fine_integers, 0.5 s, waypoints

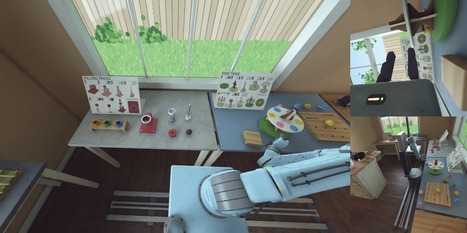R 362 -431 126, 77 -64 0, -1 0 -100, 30. Base. Head 2 53. Camera 14 188 776, 61 2 -80, 4 -100 0
36152,-43059,12568,-8091,16969,-16987,2983,0,0,0,357,9200

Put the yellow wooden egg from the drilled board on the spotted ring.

36154,-43162,12527,-8086,16974,-16978,2983,-6,-8172,0,343,9199
